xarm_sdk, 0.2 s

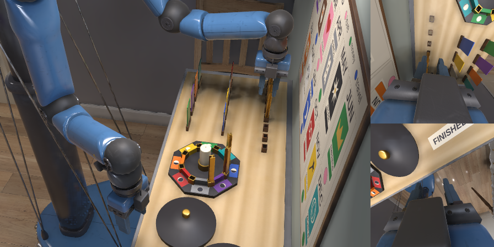R 310 -410 115, 0 0 -100, -34 -94 0, 54. L 605 60 177, -1 0 -100, -100 6 0, 28. Base. Camera 544 -963 989, -13 71 -69, 98 18 0
right.set_servo_cartesian([309.6, -410.2, 115.4, -180.0, -0.1, -19.7])
right.set_gripper_position(490)
left.set_servo_cartesian([604.7, 59.7, 177.5, 179.7, -0.2, -93.6])
left.set_gripper_position(256)
base.move(0.0, 0.0, 0.0)

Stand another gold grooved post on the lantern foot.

right.set_servo_cartesian([309.4, -410.3, 115.4, -180.0, -0.1, -19.7])
left.set_servo_cartesian([616.2, 97.3, 163.1, 180.2, -0.1, -90.6])
base.move(0.2, 0.1, 0.0)
